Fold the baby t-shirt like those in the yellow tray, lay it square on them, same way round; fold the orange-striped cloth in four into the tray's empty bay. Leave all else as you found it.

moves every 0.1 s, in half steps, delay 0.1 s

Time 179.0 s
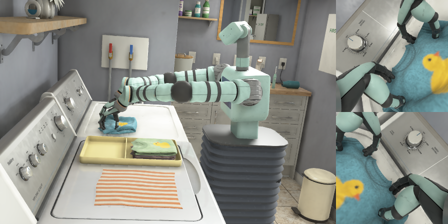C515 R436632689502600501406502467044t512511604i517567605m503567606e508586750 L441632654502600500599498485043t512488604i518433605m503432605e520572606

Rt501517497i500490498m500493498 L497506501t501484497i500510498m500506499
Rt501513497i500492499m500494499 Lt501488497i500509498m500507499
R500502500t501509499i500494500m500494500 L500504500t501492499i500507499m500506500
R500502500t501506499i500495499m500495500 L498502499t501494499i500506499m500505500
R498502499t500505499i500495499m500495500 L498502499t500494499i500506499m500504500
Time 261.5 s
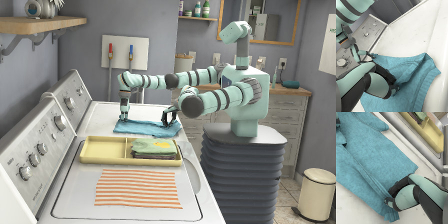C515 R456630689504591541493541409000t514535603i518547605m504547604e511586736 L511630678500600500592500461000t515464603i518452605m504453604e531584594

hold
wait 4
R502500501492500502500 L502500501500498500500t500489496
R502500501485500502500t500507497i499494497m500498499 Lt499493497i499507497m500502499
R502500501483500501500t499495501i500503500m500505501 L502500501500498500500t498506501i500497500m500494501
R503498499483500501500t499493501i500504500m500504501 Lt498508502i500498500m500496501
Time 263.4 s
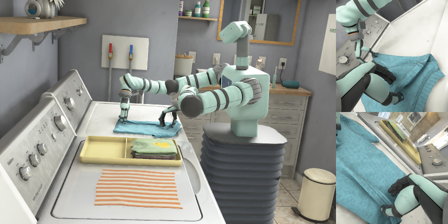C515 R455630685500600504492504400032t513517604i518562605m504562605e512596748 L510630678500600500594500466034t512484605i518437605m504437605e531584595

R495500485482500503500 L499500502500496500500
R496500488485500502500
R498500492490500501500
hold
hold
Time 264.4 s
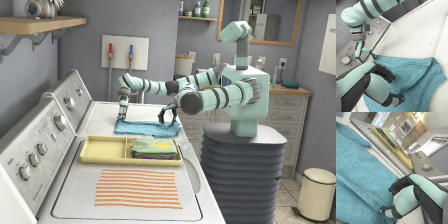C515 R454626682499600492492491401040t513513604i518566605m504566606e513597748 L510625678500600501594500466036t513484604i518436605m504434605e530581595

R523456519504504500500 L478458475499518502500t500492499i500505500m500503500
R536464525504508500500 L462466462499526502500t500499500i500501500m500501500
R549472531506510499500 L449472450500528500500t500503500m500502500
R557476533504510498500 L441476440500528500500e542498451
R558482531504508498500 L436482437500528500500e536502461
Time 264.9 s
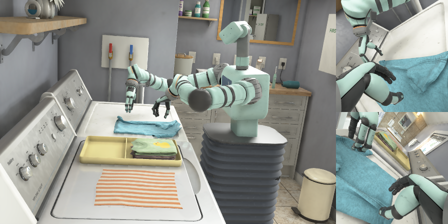C515 R463615688499600496485496401042t513512604i518566605m504567606e513596759 L500615668500600500585500447032t513482604i518438605m504437605e537574584

R557488526504508498500 L437486438500528500500e527502472
R553492514504508498500 L442492445499528502500
R547496501504506498500 L450496455499528502500
R550500484502504497500 L453500466499526502500
R557500469501504498500 L451504477499524502500
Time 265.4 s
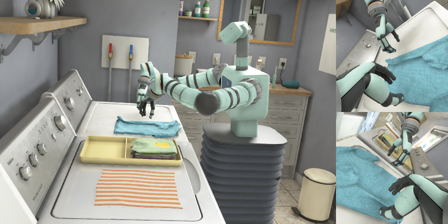C515 R477612692499600500478500403042t513512604i518566605m504567606e516598771 L483612653501600501568500427034t513484604i518437605m504438605e543575578

R565500456 L450508486499524502500
R571500445 L449508492499524502500
R573500439498502499500 L451508496499524502500
R568500439 L459508498499524502500
R560502441 L468508499499520502500
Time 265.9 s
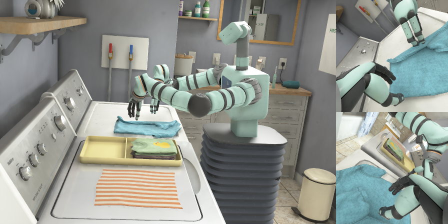C515 R495612678500600500475500403042t513512604i518566605m504567606e515598767 L469614649501600501549500413034t513484604i518437605m504438605e537580585

R553504441 L474508500499518502500
R542510436500498500500e498506442 L479512499499514502500
R530516432500496500500e502510436 L482514498499512502500
R522520431e505510435 L486516500500512500500
R515522434500498500500e506510440 L491516504500510500500
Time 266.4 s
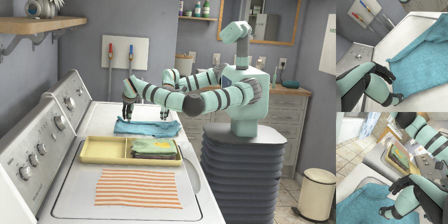C515 R507615660500600501477501403042t513512604i518566605m504567606e513598752 L462617649500600500535500406034t513484604i518437605m504438605e532582593

R508516449 L496512502499508502500
R508512465497498501500 L499508502
R504506482 L501504503500502500500
hold
hold
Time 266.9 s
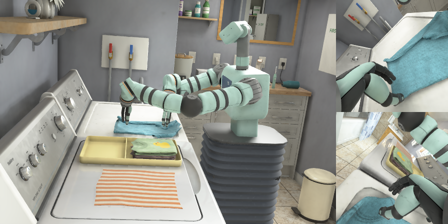C515 R508619649500600500478500402042t513512604i518566605m504567606e515600740 L460620649500600500530500404034t513484604i518437605m504438605e530583596

hold
hold
R504506500502496501500t500501500m500499500 L502506501t500501500i500499500m500499500
R504514500503492499500t500506500i500497500m500498500 L502512501502502501500
R506522499503488499500t500501500i500498500 L503520502503502502500
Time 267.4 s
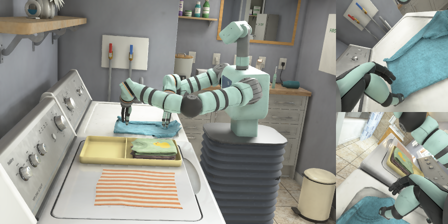C515 R509620649500600501480501402041t513513604i518566605m504566606e515600740 L460621649500600500529500404035t513484604i518437605m504437605e530584596

R507528497503484499500 L502526504505504503500
R507532497503482499500 L502530504506504501500
R507534497504482500500 L502532501506502501500
R506534499504486500500 L502530501503502502500
R504530500503492499500 L502526501502502501500
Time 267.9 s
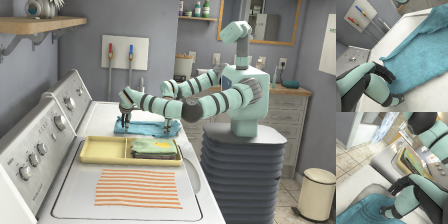C515 R510628648500600504495504400038t512514604i518565605m504565605e516603739 L460629650499600505527506404035t513485604i518436605m504437605e531589596

R503524499 L502520501502500501500
R502516501500498500500 L502514501
R502508501
L502502501
hold
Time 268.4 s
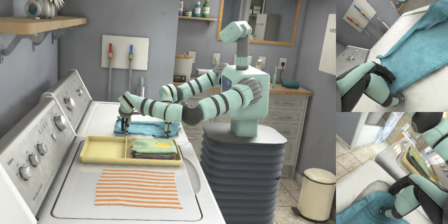C515 R510633648500600505498505400038t512514604i518565605m504565605e518606739 L460633650498600506526507404035t513485604i518436605m504437605e532592597

hold
R502500504t500501500i500499500m500499500 Lt500499500i500501500m500501500
Rt501505499i500496499m500498499 L502502504t500494500i500504500m500502500
R501500506t500502500i500497500m500497500 L501502506t501489498i500507499m500504499
R501500506t500504500i500495500m500495500 L500502507t501489498
R501500506t500503500 L500500507498500499500t501487497i500508498m500505499
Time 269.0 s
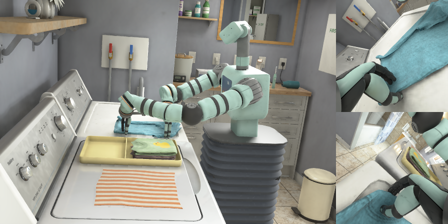C515 R510633649500600505498505400033t513517604i518561605m504562605e518606739 L460633650498600506526506404025t513478603i518441605m504440605e532592597

R501500506t500504500i500495500m500495500 L500500507t501489497i499508498m500505499
R501500506t500504500i500495500m500495500 L503500507m500505499
R501502506t500506500i500495500m500495500 L503500507t500494499i500505499m500504499
R503502507499500502500t500504500i500495500m500495500 L501500506m500503500
R503500507t500504500i500495500m500495500 L501500506498500499500t500497500i500503500m500503500
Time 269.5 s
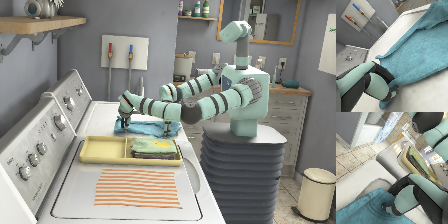C515 R510633650500600505498505400019t513523604i518554605m504555605e518606740 L460633652499600505526506404004t514465600i517451603m504446603e531592598

R501500506t500503500i500495500m500495500 L501500506t500497500i500503500m500503500
R501500506498500499500t500504500i500495500m500495500 L501500506t500496500i500504500m500503500
R501500506t500504500i500494500m500495500 L501500506499500502500t500495499i500505499m500503500
R501500506t500504500i500494500m500495500 L501500506497500501500t500494498i500506498m500504499
R501500506t500504500i500494499m500494499 L501500506
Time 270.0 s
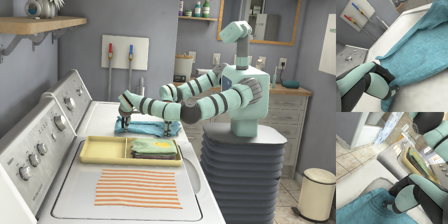C515 R510633651500600504498504400007t513528604i518546606m504547606e518607742 L460633653499600504526504404000t514464602i518452604m504450604e530592599

R501500506t500505500i500493499m500494500 Li499507498
Rt500506500m500495500 L501500503t500493497
Rt500507500i500495499m500494500 Lm500503500
Rt500508498i499496499m500497498
Rt501516494i498490496m500493496 Lt501492497
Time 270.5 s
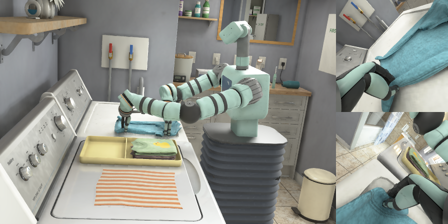C515 R510632652500600504498504400001t513529606i519543606m504542607e518607743 L460633654499600504526504404000t514464602i517452604m504452604e530592600

Rt502523491i498486494m501491495 Li500507498m500503499
Lt501491497
Li500508497
L502502501m500503499
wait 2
R501498503497500501500 L502498501498500499500t501490496
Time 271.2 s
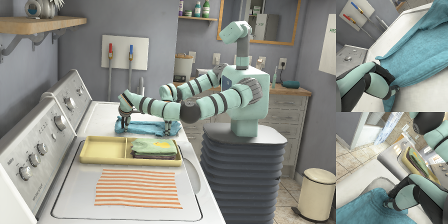C515 R510632652500600504498504400000t512529606i516541605m506542607e518607743 L460633654499600504526504404000t514465602i517452604m504453604e530592600

R501492506494500501500 L502492504496500500500
R502484508493500500500 L501486506494500499500m500503499
R502480508491500499500e503508511 L502482504492500497500
R502478508491498499500 L504482505489500498500
R502478508493500500500 L501482506491500499500i500508497
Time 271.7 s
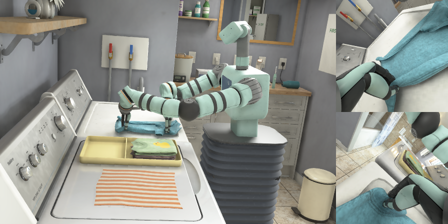C515 R510629653500600498499498400000t512529606i516541605m506542607e518608745 L460630654501600498526498404000t514465602i517453604m504454604e529589601

R500482507493500500500 L502486504494500499500
R501490506 L502490504495500497500
R503494502497500501500
L502498501
hold
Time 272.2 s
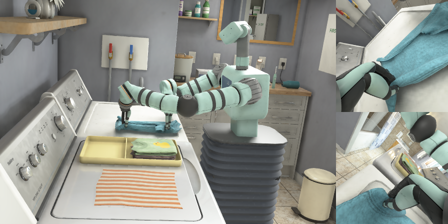C515 R510625654500600493499493400000t512529606i516541605m506542607e518608748 L460627655502600493526493404000t514465602i518453604m504454604e527586603

hold
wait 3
Re491486506
Re478456517
Re470434522
Re471426520
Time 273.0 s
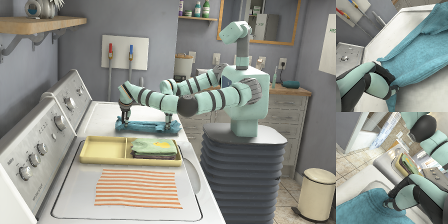C515 R510625654499600493499493400000t512529606i516541605m506542607e516604750 L460627655502600493526493404000t514465602i518453604m504454604e527585603

Re476430516
hold
hold
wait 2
R502500501
R502498504498500499500 L503498502497500501500
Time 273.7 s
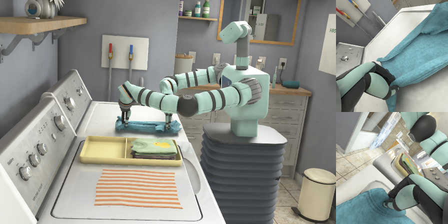C515 R510625654500600493499493400000t512529606i516541605m506542607e511591753 L460627655502600493526493404000t514465602i518453604m504454604e527585603

R502494508496500500500 L502496504496500500500
R502490513493500500500 L500494507492500497500
R501488517492500502500 L501492510489500498500
R502490520490500501500 L500492512488500497500
R502490523491500499500 L502494513488500497500
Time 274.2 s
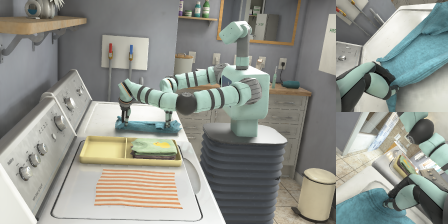C515 R510623656499599489499489401000t512529606i516541605m506542607e511592757 L460626656503599488526487404000t514465602i518453604m504454604e526583605

R501494524491500499500 L502498513486500496500
R501500524490500501500 L502500513486500496500
R501502524488500500500 L500500514488500497500
R501500524488500500500 L500502514488500497500
R501502524490500501500 L500504514488500497500
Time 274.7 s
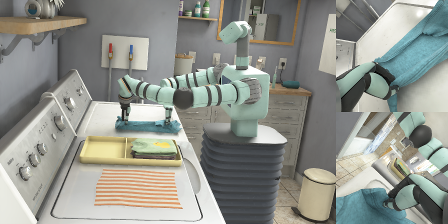C515 R509622663500598479498479402000t512529606i516541605m506542607e514596766 L459625659507597476526474407000t514465602i518453604m504454604e523580612

R501502524490500501500 L502506513486500496500
R501504524490500501500 L500504514487500499500
R501506524488498500500 L500504514487500499500
R501508522488498500500 L502508513488500497500m500502499
R502510520490500501500 L502510513489500498500
